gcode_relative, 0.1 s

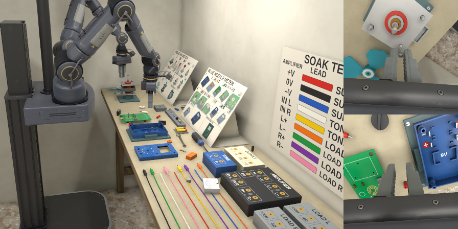R 433 -148 115, 0 0 -100, -21 -98 0, 16. L 378 351 145, 0 0 -100, -86 -50 0, 9. Base. Camera 44 -1730 646, 28 90 -34, 96 -29 3

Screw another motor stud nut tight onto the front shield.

T2 G91 G1 X0.5 Y0.2 Z-4.0 A0.0 B0.0 C0.0 S0.1
